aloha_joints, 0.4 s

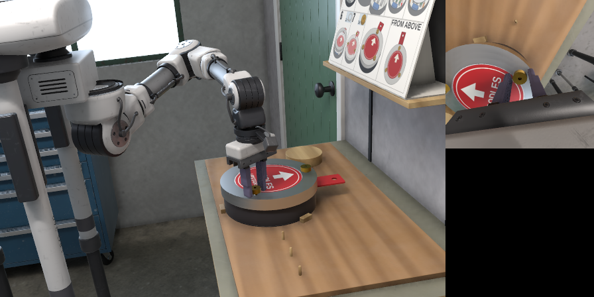R joints -56 105 84 135 -105 -84 -22, 568 -79 102, 0 0 -100, -84 -55 0, 33. Torso joints 648. Base. Camera 426 -1020 564, 8 93 -35, 99 -12 -10
[-0.971, 1.833, 1.464, 2.350, -1.828, -1.461, -0.384, 0.30, 0.648, 0.000, 0.000, 0.000]

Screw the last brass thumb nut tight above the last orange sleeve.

[-0.980, 1.888, 1.487, 2.351, -1.853, -1.400, -1.314, 0.30, 0.649, 0.000, 0.000, 0.000]
